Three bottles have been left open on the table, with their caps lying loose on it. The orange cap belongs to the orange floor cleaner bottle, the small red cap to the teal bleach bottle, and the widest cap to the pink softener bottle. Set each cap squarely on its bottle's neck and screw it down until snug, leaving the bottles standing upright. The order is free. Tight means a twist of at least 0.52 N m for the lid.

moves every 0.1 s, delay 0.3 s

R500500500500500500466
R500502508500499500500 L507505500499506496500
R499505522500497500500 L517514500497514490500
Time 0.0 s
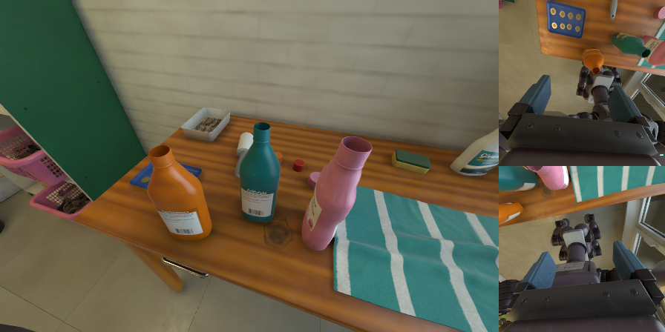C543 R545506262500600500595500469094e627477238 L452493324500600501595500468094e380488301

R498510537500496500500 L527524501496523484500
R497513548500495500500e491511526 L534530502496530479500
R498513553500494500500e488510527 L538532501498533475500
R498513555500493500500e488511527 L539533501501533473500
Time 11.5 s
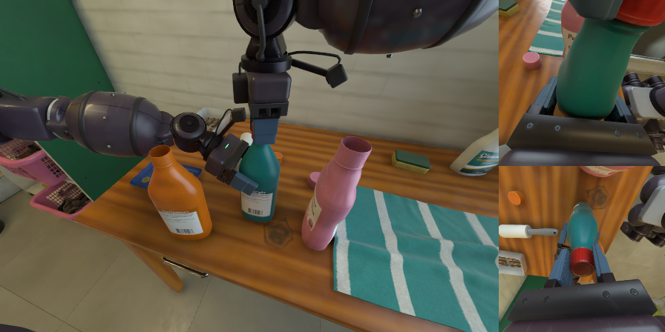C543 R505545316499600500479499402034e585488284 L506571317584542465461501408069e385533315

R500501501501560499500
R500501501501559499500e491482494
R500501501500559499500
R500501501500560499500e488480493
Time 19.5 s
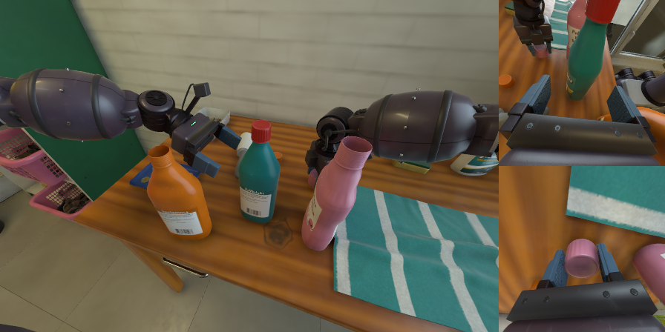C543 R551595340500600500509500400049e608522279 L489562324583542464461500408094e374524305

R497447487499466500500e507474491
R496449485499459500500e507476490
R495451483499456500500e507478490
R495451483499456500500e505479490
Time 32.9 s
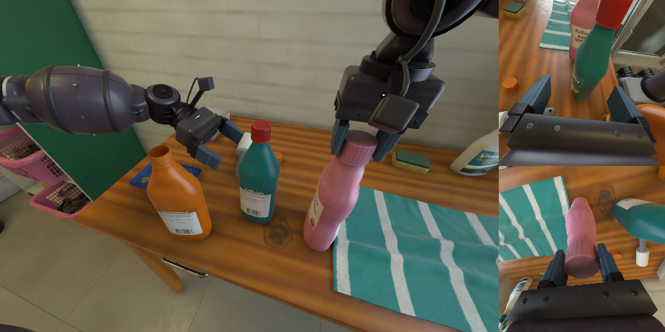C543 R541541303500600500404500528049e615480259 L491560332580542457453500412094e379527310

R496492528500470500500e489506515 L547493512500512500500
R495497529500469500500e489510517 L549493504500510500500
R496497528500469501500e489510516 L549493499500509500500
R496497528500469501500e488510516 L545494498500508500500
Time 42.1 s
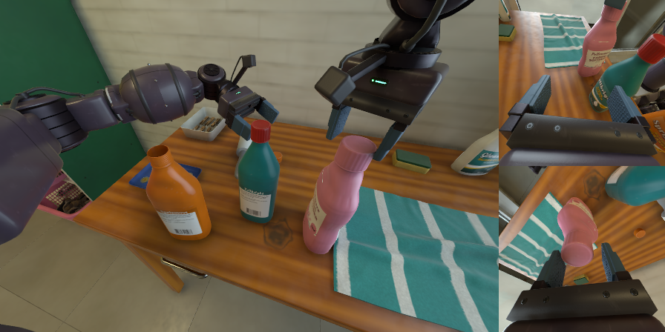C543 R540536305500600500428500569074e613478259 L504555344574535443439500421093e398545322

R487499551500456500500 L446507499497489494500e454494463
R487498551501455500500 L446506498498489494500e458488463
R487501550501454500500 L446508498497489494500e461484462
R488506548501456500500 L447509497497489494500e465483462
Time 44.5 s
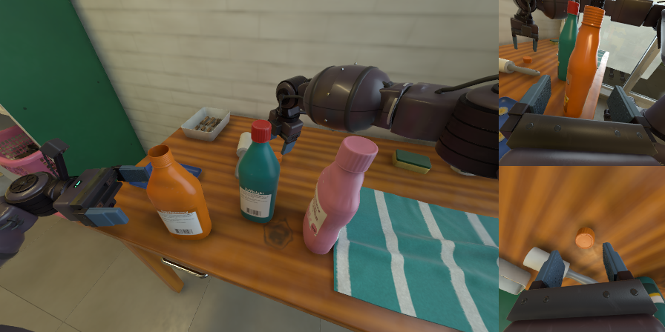C543 R524590369491599513558516420064e577529293 L445569304600500499499500400093e357575228

hold
hold
R500509501 L510500500
R499518502 L520500501
R500524501 L527500501
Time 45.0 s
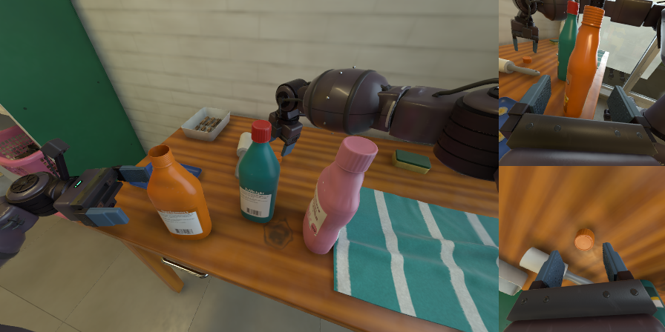C543 R524590369491599513558516420064e577529293 L445569304600500499499500400093e357575228

R500521501 L528500501e501502519
R500517500 L529499499
R500515499500500500484 L527499500
R503511496497500498500 L522500500
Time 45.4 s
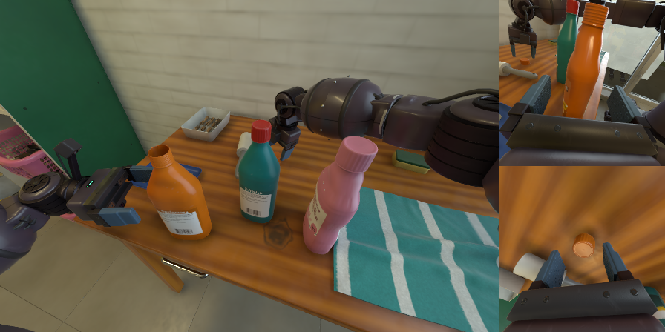C543 R524598370491599513558516420064e575534293 L455569304600500498498500400093e357577234

R506506492495500496500 L516500500
R507502490494500495500 L508500500
R508501489494500495500
R507502490494500496500 L500500500
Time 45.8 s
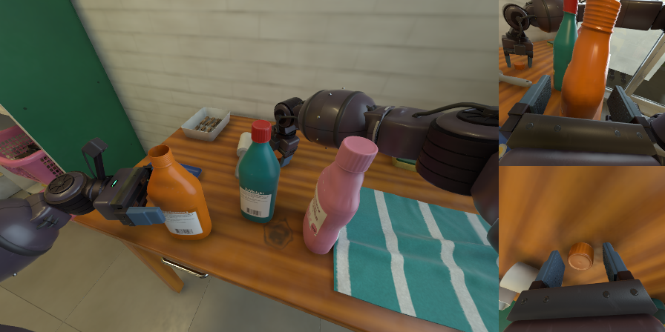C543 R524603369492599510558513420064e574536293 L464569304600500498498500400093e359579241

R506502492495500497500
R503501496497500498500
hold
hold
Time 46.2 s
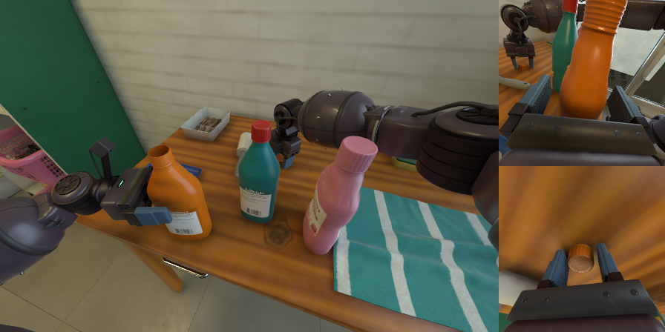C543 R527604365498600502559503419048e574536293 L465569304600500499499500400093e359579242

R500500500500500500460 L500500500500500500460
R500500500500500500460 L500500500500500500460
R500500500500500500460 L500500500500500500460
hold
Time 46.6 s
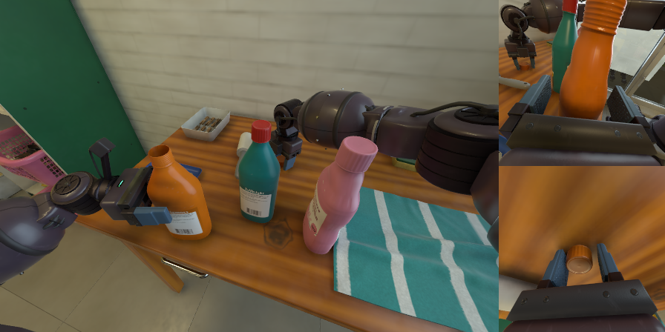C543 R528604364500600500559500419048e574536293 L465569304600500499499500400093e359579242

R500500500500500500490 L500500500500500500460
R500500500500500500490 L500500500500500500460
R500500500500500500490 L500500500500500500460
L500500500500500500490
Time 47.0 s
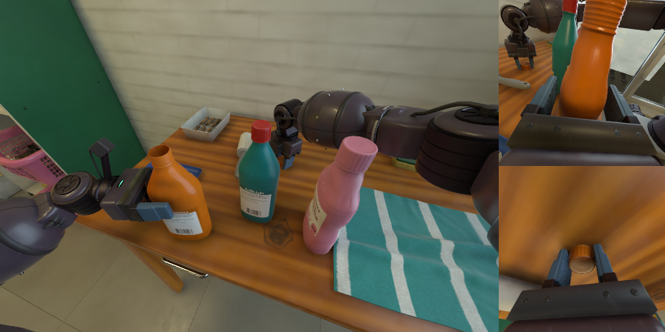C543 R528604364500600500559500419038e574536293 L465569304600500499499500400061e359579242

L500500500500500500490
L500500500499500500490
hold
hold
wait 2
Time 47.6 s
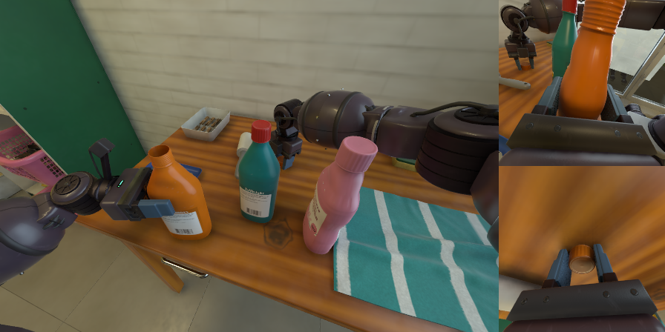C543 R528604364500600500559500419038e574536293 L465569304600500499499501400061e359579242

hold
R500486500
R500470500
R499453500500499500500
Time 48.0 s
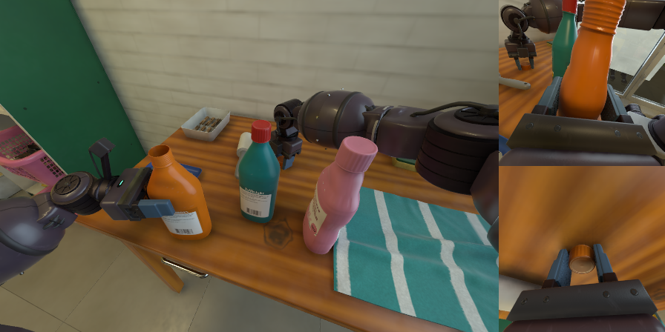C543 R528604364500600500559500419038e574536293 L465569304600500499499501400061e359579242

R497448497499497500500
R494445495499491500500
R490445491500485500500e504466498
R486446487500479500500
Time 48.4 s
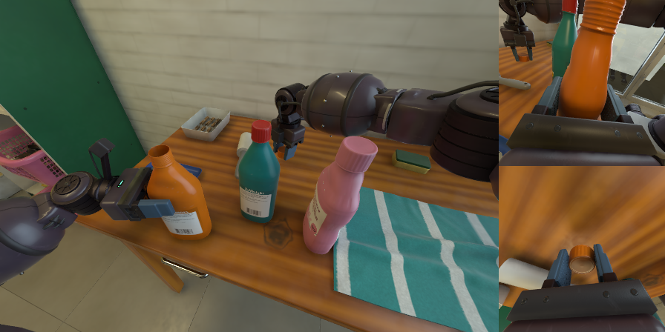C543 R527585363500600500561500421038e577527293 L465569304600500499499501400061e359579241

R483447484500475500500
R481450483499472500500
R481450483499472500500
R481449482499472500500
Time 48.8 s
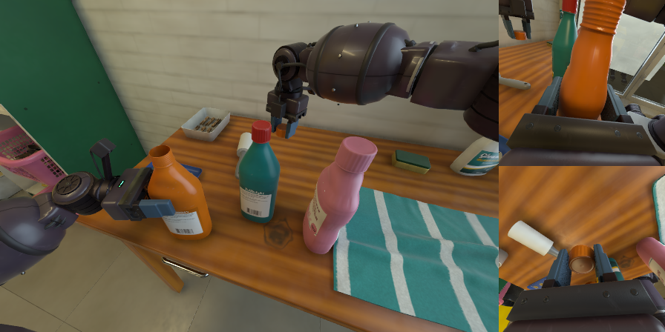C543 R522566359500600501580500440038e579514293 L465569304600500499499501400061e359579242

R480449481500472500500
R477453479500470500500
R472459475499468500500
R467469470499467500500
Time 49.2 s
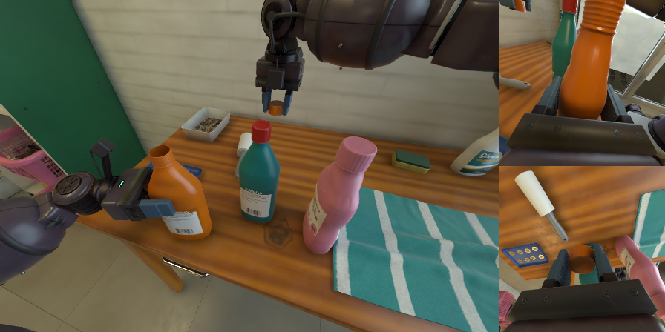C543 R514545351500600500597500476038e577503291 L465569304600500499499501400061e359579242

R462479466500467500500
R460491463500468500500e485492501
R458500462499470500500e482496502
R458506462499472500500e480500503
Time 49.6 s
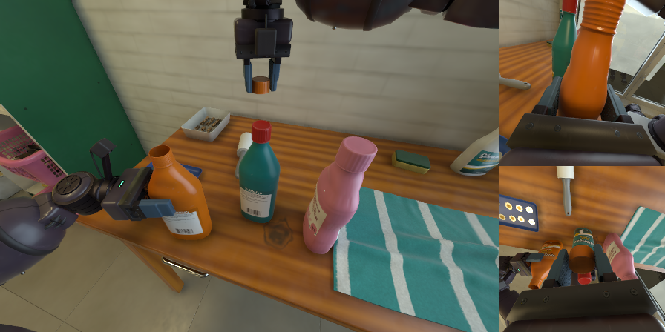C543 R501531340500600501598500522038e573497291 L465569304600500499499501400061e359579242

R458507462500472501500e478502504
R458508461500472501500
R459508462500472500500
R459508463499473500500
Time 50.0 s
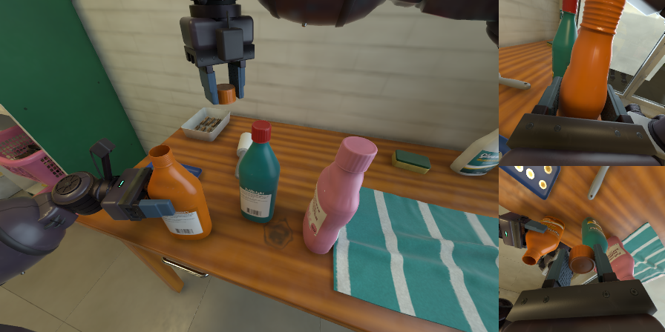C543 R484532324500600500580500560038e565496292 L465569304600500499499501400061e359579242

R462507465499475500500
R471506473500481500500
R482503483500487500500
R492502492
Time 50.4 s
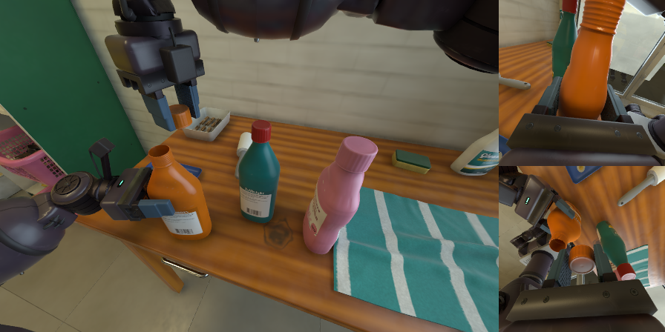C543 R466536307500600500548500588038e553498293 L465569304600500499499501400061e359579242

R497501498
hold
R500500500
hold
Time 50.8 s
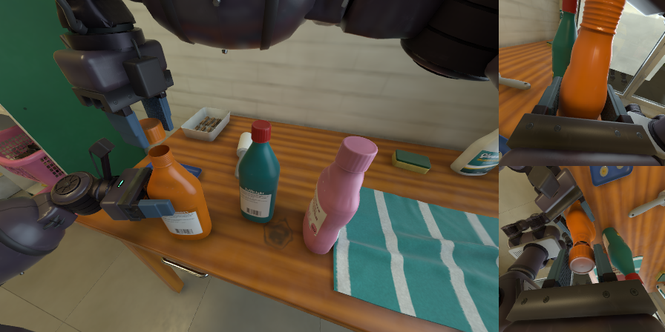C543 R462536304500600500541500591038e548498293 L465569304600500499499501400061e359579241

hold
hold
R502504499
R503509498
R503511498
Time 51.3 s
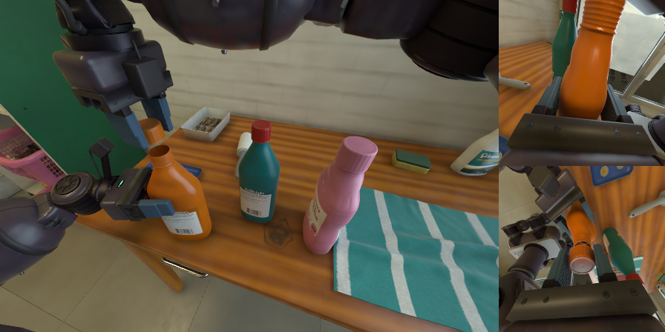C543 R462536304500600500541500591038e548498293 L465569304600500499499501400061e359579241

R502509499
R501507500
R500507500
R500508500
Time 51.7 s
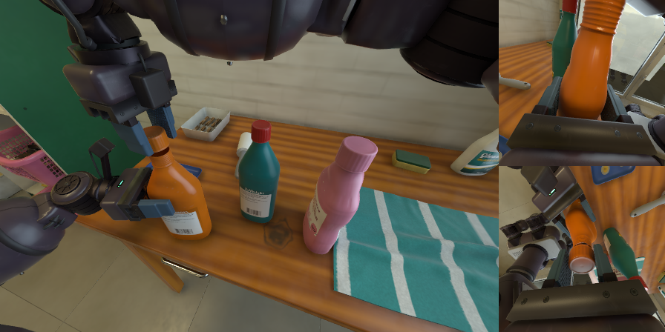C543 R464540303500600500541500591038e550500293 L465569304600500499499501400061e359579241

R500507500
R500505500
hold
hold
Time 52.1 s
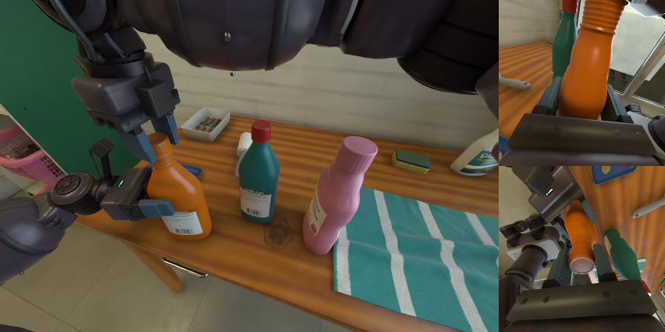C543 R464543303500600500541500591038e550502294 L465569304600500499499501400061e359579241

hold
R500504500
R500508500e501501500
R500510500
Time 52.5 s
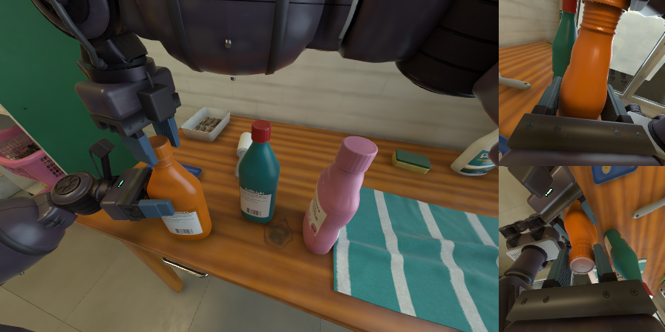C543 R464544303500600500541500591038e550502294 L465569304600500499499501400061e359579241

R500507500500502500500
R500505500500514500500
R500503500500529500500
R500503500500544500500
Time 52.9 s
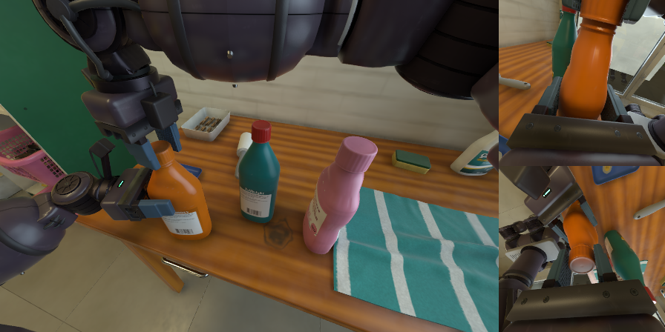C543 R464547303500600500542500591038e550503294 L465569304600500499499501400061e359579241

R500503500500554500500
R500503500500558500500e499488497
R500503500500559500500
R500503500500560500500
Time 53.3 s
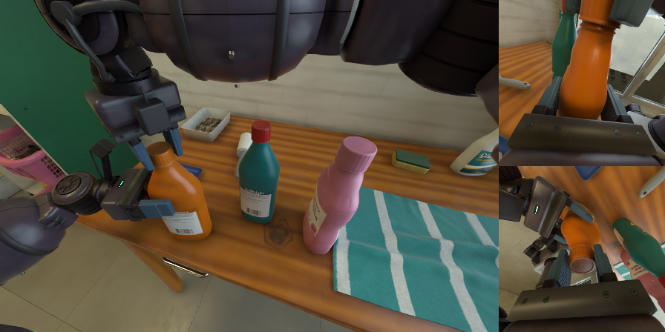C543 R464547303500600500583500555038e550501294 L465569304600500499499501400061e359579242

R500502500500560500500 L500500500499500500500
R500502500500559500500e498486496
R500502500501559500500
R499502500501560499500
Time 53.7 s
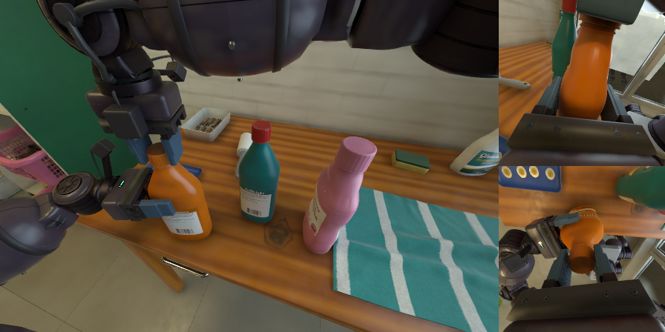C543 R464547303500600500594500465038e550497293 L465569304600500498498501400061e359579242

R499502500500560500500
R499502500500559500500e496484494
R500501500501559500500
R499501500501559500500 L500500500
